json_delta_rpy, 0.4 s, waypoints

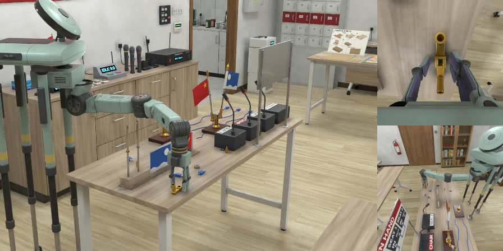R 767 -427 803, 0 0 -100, 93 -36 0, 46. Base. Camera 959 -2166 1625, -8 95 -31, 100 9 1

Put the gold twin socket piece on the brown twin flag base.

{"arm": {"position": {"x": -0.1, "y": -0.4, "z": 0.1}, "grip": 0.08}, "base": {"forward": 0.0, "left": 0.2, "turn_left": 0.0}}
